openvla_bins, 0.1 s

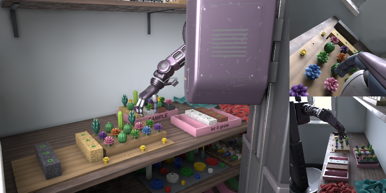R 15 67 1015, 1 96 27, -87 14 -47, 55, tips 13 5 105, 20 73 106, 5 73 106, -8 34 55, -18 32 50. Base. Camera 1227, -2 -97 -26

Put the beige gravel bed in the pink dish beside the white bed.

111 131 119 127 127 127 174 128 128 128 128 128 128 128 128 128 128 128 128 128 128 128 128 128 128
